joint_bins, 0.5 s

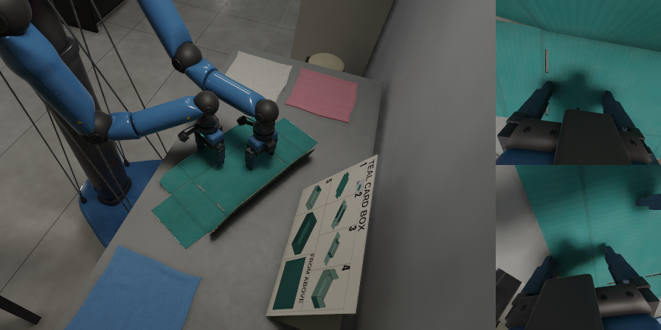R joints -33 7 97 -2 -103 -30, 416 -4 29, 4 -3 -100, 89 -46 5, 94. L joints -18 30 61 0 -90 -10, 580 51 15, 1 -1 -100, -47 -88 0, 94. Torso joints 704. Base. Camera 721 -658 934, -15 58 -80, 94 33 6

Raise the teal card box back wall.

130 130 133 128 121 126 255 128 128 128 128 128 128 255 128 128 128 128
